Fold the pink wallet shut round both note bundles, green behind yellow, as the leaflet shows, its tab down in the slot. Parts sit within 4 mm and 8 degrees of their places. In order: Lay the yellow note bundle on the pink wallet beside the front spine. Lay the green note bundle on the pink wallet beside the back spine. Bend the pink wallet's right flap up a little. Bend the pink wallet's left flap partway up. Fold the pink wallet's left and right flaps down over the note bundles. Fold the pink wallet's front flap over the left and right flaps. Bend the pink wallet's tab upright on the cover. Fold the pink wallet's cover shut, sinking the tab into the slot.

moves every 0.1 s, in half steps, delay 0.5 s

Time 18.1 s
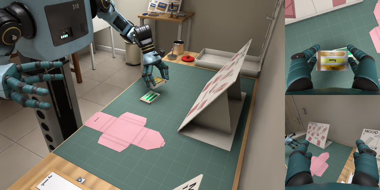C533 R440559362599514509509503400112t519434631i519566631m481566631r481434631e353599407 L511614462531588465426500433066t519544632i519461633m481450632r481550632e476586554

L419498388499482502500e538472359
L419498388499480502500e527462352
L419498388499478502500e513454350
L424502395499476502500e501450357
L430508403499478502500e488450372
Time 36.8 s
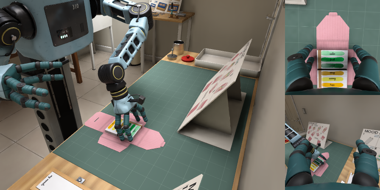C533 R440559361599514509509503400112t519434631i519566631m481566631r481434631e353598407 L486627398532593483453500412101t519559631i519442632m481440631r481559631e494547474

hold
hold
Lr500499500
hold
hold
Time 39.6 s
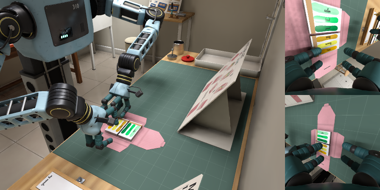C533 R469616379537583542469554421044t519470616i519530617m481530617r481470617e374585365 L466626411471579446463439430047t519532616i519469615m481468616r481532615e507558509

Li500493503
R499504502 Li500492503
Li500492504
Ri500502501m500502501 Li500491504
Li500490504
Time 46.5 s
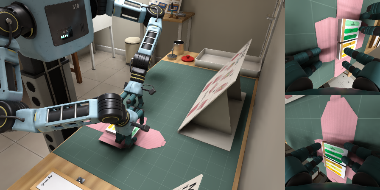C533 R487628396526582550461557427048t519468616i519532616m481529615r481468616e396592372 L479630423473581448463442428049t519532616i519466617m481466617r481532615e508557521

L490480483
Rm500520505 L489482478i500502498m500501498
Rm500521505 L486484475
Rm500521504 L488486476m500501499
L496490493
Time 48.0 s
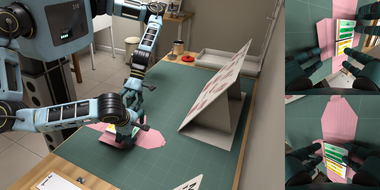C533 R487628396526582550461557427048t519468616i519532616m481530615r481468616e396592372 L479627424473581448463441428047t519532616i519468615m481468616r481532615e509554522

L489484478
Rm500526504 L488478476501500498500
L487474473502500499500
L485474473
L483476470502500499500e501486467
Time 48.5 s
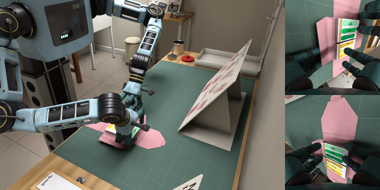C533 R487628396526582550461557427048t519468616i519532616m481531615r481468616e396592372 L478630421473581448463441428048t519532616i519468616m481468616r481532615e508557519

L484482468502500499500e500486465
L483486466505500497500
Rm500526503 L482492468i500501499
L483500470505500497500
L486508475505500497500
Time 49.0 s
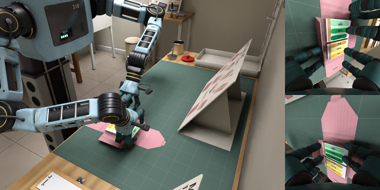C533 R487628396526582550461557427048t519468616i519532616m481531615r481468616e396592372 L475625416473582449463442427048t519532616i519467616m481468616r481532615e508556515

Rm500527503 L489512478505500497500
L492516485
L494518490
L497518495
L499516498
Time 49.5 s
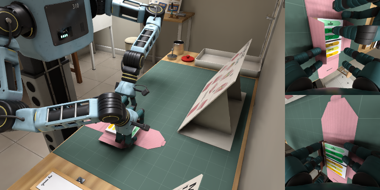C533 R487628396526582550461557427048t519468616i519532616m481531615r481468616e396592372 L472623410475584451462445426048t519532616i519468615m481468616r481532615e508554507

Li500499501
L500506500
Rm500527503 Lm500498501
Li500498501
Lm500497501
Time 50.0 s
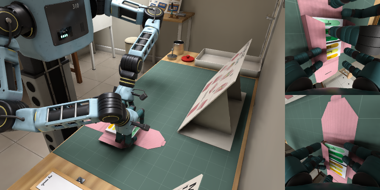C533 R487628396526582550461557427048t519468616i519532616m481531615r481468616e396592372 L471626407475585453461447425047t519532616i519469615m481469615r481532615e507555502

Li500497502
hold
Lm500496501
Li500496502
Lm500496502
hold
Rm500528503 Li500496502m500495502
R496506499
R496492499m500528502 L501504502500498500500i500495501
R496480493 L501504504
R493472479503496497500e498496493 L502504507
R487474465m500522499 Lm500495501
R480478453503496497500m500509498 L502504507
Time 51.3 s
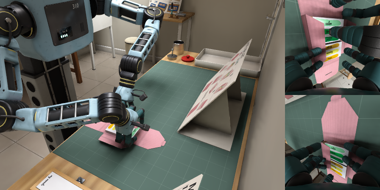C533 R487628396526582550461557427048t519468616i519532616m481531615r481468616e397592372 L471627407476585453461447424047t519532616i519469616m481469616r481532615e506555502

R473488449m500494495 L502506507i500494502m500494501
R472498446m500490494
R474510451m500492495
R478520459
R483528470 Lm500494502
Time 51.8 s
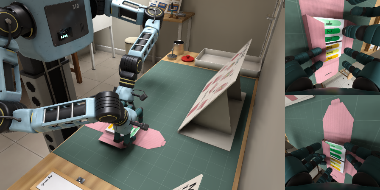C533 R485624392526581552463558428048t519468616i519532616m481543622r481468616e396591371 L471627408476585453462448424047t519532616i519469615m481469616r481532615e507555502

R490532485 Li500493502
R497534495 Lm500493502
R501530504
R504522509
R503510511
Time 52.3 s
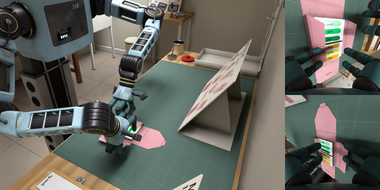C533 R480624382527581552464559428048t519468616i519532616m481532616r481468616e391589367 L471627408476585453462448424047t519532616i519469615m481469615r481532615e507555503

R505500512
R506494510 Li500492502
R505490512 Lm500492502
R506492514
R509490519
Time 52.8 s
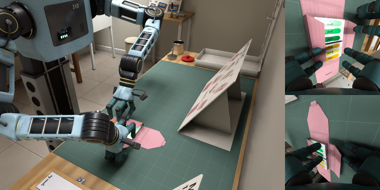C533 R480630381527581553464559428048t519468616i519532616m481532616r481468616e390589368 L471627408476585453462448424047t519532616i519469615m481469615r481532615e507555503

R511488522e512508510 Li500492502
R512482524
R511476526498500501500
R513474529 Li500492502
R514476531
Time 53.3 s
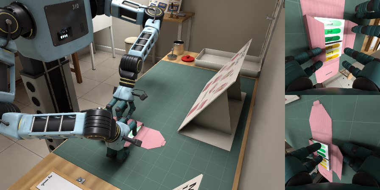C533 R481629383527581552463559428048t519468616i519532616m481532616r481468616e391590368 L471627408476585453462448424047t519532616i519468615m481468615r481532615e507555503

R516478533498500501500
R516482533498500501500
R516488533495500503500
R516496533495500503500 Li500491502
R514504531495500503500 Lm500492502
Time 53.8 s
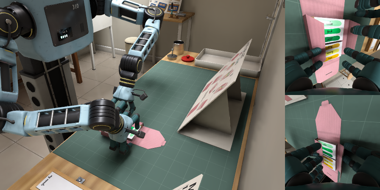C533 R483626388526582551463558427048t519468616i519532616m481532616r481468616e393590370 L471627408476585453462448424048t519532616i519468615m481468615r481532615e507555503

R511510526495500503500
R509514519
R507518512
R504518509
R501516504
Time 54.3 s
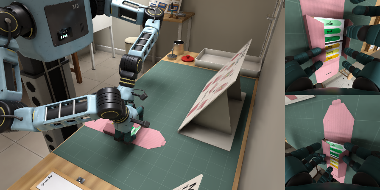C533 R486623394525583549462555425048t519468616i519532616m481532616r481468616e397590370 L471627408476585453462448424048t519532616i519468615m481468615r481532615e507555503

R499512502m500501501
R499508502
hold
Rm500503502 Lm500492503
hold
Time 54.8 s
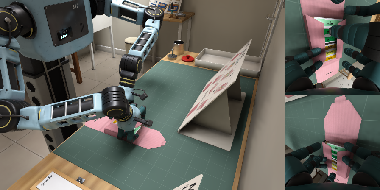C533 R488626397524585548462553424048t519468616i519532616m481531615r481468616e400591372 L471627408476585453462448424048t519532616i519468616m481468616r481532615e507555503

Rm500504502
hold
Rm500505502 Lm500492502
hold
hold
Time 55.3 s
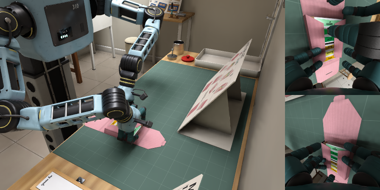C533 R488627397524585548462553424048t519468616i519532616m481530615r481468616e399591372 L471626408476585454462448424048t519532616i519468616m481468616r481532615e507555503

R499502498m500506502 L498504506485500496500
R497502495 L497500510471502492500
R496502493 L497496512462502489500
R494502492496500501500m500507503 L496496513460504489500i500493501
R497504495484500506500 L495498509471502492500
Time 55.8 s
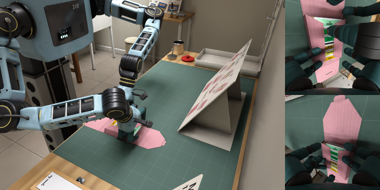C533 R488627397524585548462553424048t519468616i519532616m481530615r481468616e399591372 L471626408476585454462448424048t519532616i519468616m481468616r481532615e507555503

R499508502471500513500m500509503 Li500496500
R502512507461500520500m500509502 Li500501498
R502514507456500523500m500510502e551492510 L498504501496500501500i500503498
R502516507454500522500 Li500503498m500490503
R502516507454500522500
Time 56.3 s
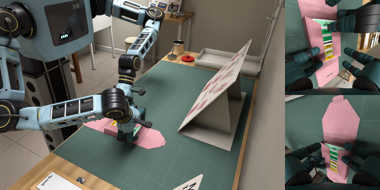C533 R488627396523585547461552424048t519468616i519532616m481529615r481468616e399591372 L471625409481576438457437435051t519532616i519465618m481469615r481532615e507558510

R502518507454500522500m500510503 Lm500489503
R501520504457500521500e556476509
R499516502467500514500m500510503e539478503 L496500507501500502500
L488494513503500505500
L468490526506500508500m500489502
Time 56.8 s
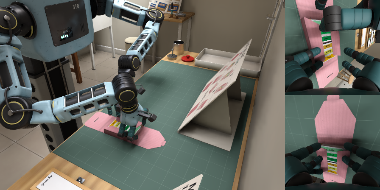C533 R488629397510597521456523413048t519468616i519532616m481531615r481468616e407589372 L471624409481573435456434439049t519532616i519467616m481469615r481532615e507560513

L444488538507500510500
L414492553511500513500e497512518
L394498559513500514500m500499499e492524512
Rm500508502 L389508562515500515500m500503497e490532507
Rr500498501 L392516559513500514500m500504497e484540504
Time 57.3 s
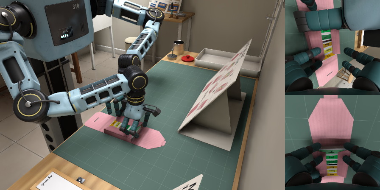C533 R488631397499600497455497411048t519468616i519532616m481533616r481469615e417585374 L470624411480574436457434438048t519532616i519468616m481466617r481532615e507559513

L409522549511500513500m500503498e485538502
Rr500498502 L427528538509500511500
Rm500507501 L449530527506500508500
L466530517504500507500
Rr500497502 L480524511
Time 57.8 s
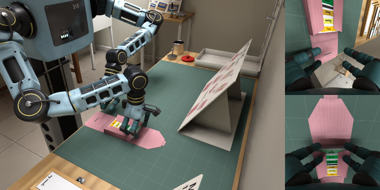C533 R488631397499600497455497411048t519468616i519532616m481533616r481469615e417585374 L451623422474577441463436433048t519532616i519468616m481466617r481532615e506563516

L490518506
hold
L498504499
Rm500506501
hold
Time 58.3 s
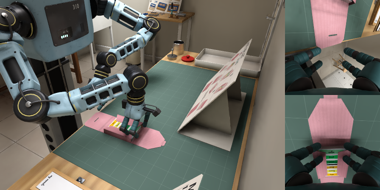C533 R488631397499600497455497411048t519468616i519532616m481533616r481469615e417585374 L439629429469578445468437429048t519532616i519468616m481468616r481532615e503570517

Rr500497502
hold
Rr500496503
hold
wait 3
Rm500505500 L499502498
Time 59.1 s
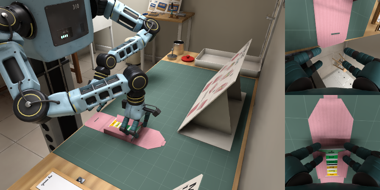C533 R488631397499600498455497411048t519468616i519532616m481533616r481468615e417585374 L438631429468578446468437429048t519532616i519468616m481468616r481532615e502572517

hold
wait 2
L499500496
L500500492
Rr500496503 L503500488
Rm500505500 L503500488
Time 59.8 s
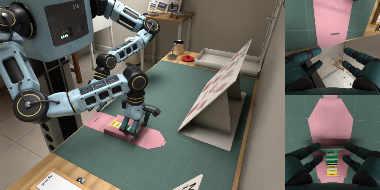C533 R488631397499600498455498411048t519468616i519532616m481533616r481468615e417585374 L438631429468578446468437429047t519532616i519468615m481468616r481532615e502572517

L503498490
L504496493i500499501
L504494495
L504490495
Rm500504500 L504486495
L505482495
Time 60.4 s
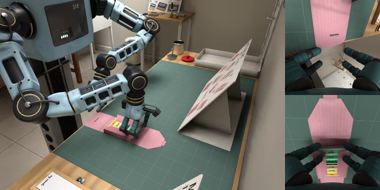C533 R488631397499600498455498411048t519468616i519532616m481533616r481468616e417585374 L438631428468578446468437429048t519532616i519468615m481468616r481532615e502572516

Rr500495503 L505474495i500501499
L510468494
L513460491i500502499
L518456488e517462492
L523454486e517458492
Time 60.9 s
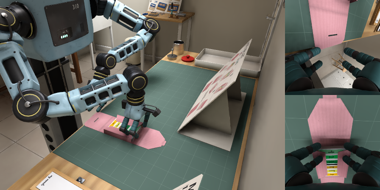C533 R488631397499600498455498411048t519468616i519532616m481533616r481468616e417585374 L438629427468578446469437429049t519532616i519466617m481468616r481532615e503571515

L527452485499502498500
L532454484496502493500
L534456483495502488500
L537462479492502485500
L537466479492502485500
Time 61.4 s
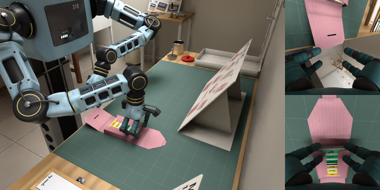C533 R488631397499600498455498411048t519468616i519532616m481532616r481468616e417585374 L440622426468578446469437429048t519532616i519468615m481468616r481532615e504567515

L542472477490500485500
L544478475492500483500
L549486474492500483500
L549492474492500483500
L546500476492500483500
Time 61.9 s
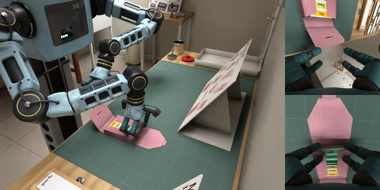C533 R488631397499600498455498411048t519468616i519532616m481532616r481468616e417585374 L446613423472578444465437430048t519532616i519468616m481468616r481532615e507560514

Rm500504500 L542506477490500485500i500499500
L531518478491500487500e499504496
L521528479492500492500
Rr500494503 L512536480494500492500
L507538481494500492500
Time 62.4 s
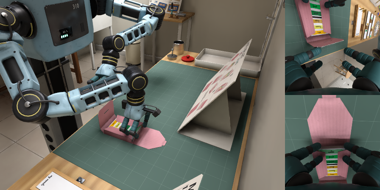C533 R488631397499600498455498411048t519468616i519532616m481532616r481468616e417585374 L456609418480577440458438434048t519532616i519468616m481468616r481532615e508556514

Rm500503500 L506540487493500490500
L507542491493500490500
L503542497494500490500
L500540500494500490500
L498534501
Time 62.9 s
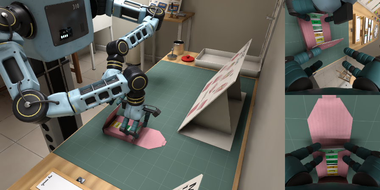C533 R488631397499600498455498411048t519468616i519532616m481532616r481468616e417585374 L463612413486575435453438438048t519532616i519468616m481468616r481532615e508557513

L497530503497500495500i500499501
L498524501
L498522501
L498518499i500498501
L500516500
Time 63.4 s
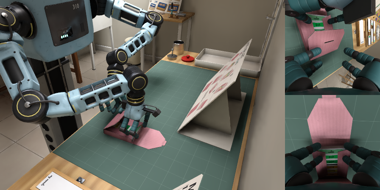C533 R488631397499600498455498411048t519468616i519532616m481532616r481468616e417585374 L464621411492573432448439440047t519532616i519468615m481468616r481532615e506564513

hold
hold
L498506499i500495502
Li500494503
Li500493503
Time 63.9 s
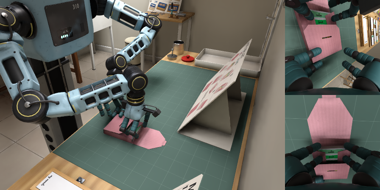C533 R488631397499600498455498411048t519468616i519532616m481532616r481468616e417585374 L464626411493572431447439441047t519532616i519469616m481468616r481532615e504567513

Rr500494504 Li500492503
R498506499
R498500499e504492495 Li500491504
R509492498500498500500e511482491 Li500490504
R524484496504498499500r500494503e522476489
R552482492512500495500 Li500489504e501496496
R580482487519500493500m500501500r500498500
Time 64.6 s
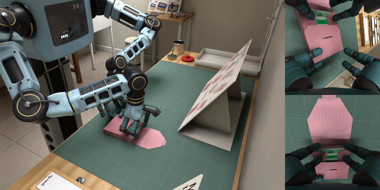C533 R488631397499600498455498411048t519468616i519532616m481532616r481468616e417585374 L464627411494573431446440441045t519532616i519471614m481468616r481532615e504568513

R600488483523500492500m500500499r500502498 Li500488504
R609496483526498491500m500499500r500505497
R600506485524498490500 Li500488504
R580516487519498491500r500503498 Li500487504
R554526492512500493500
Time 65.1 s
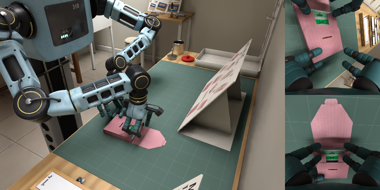C533 R491629396499600501455500411048t519468616i519532616m481533616r481463619e420582373 L464627411494573432446440441045t519532616i519471615m481468616r481532615e504568513

R528530496 Li500486504
R511528499m500501500
R502520499 Li500485504
R500512500
R498506499 Li500485504
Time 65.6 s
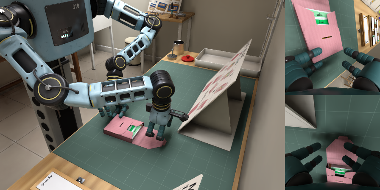C533 R512629394504598518457517412048t519468616i519532616m481532616r481467616e433575380 L464627411494573432446440441046t519532616i519470615m481468616r481532615e504567512

Li500484504
hold
hold
hold
Ri500501501 Li500483504
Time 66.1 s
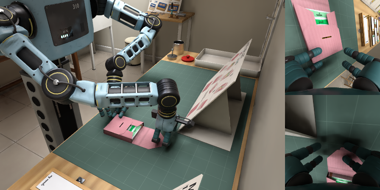C533 R516634393506598520457520412048t519468616i519532615m481532615r481468616e436574383 L464626411494573431446440441046t519532616i519470615m481468616r481532615e504567512

hold
Rm500502501
Ri500502501 Li500482503
hold
Rm500502502
Li500482503
R495504503502498501500m500503502
R490502506i500502501 Li500481503
R488504507502498501500
R486504506
hold
R491504504501500498500
R491504504499500496500 Li500480503
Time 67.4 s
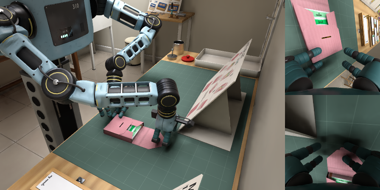C533 R516634393506598520457520412048t519468616i519532616m481532615r481468616e436574383 L463626411494572431446440441047t519532616i519469615m481468616r481532615e504567512

R490502506496500491500
R490502506497502489500
R490502506496502486500
R489502503495502488500
R488502505495502488500 Li500479503
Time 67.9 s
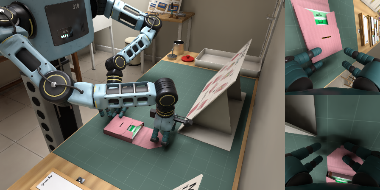C533 R515634394506598520458520411049t519468616i519533616m481532616r481468616e435575382 L463626411494573431446440441047t519532616i519469615m481468616r481532615e504567512

R488502505i500500499
R488504505500502494500
R486504506i500499499e487514501
R485506508 Li500479503
R485508510503502503500m500501500
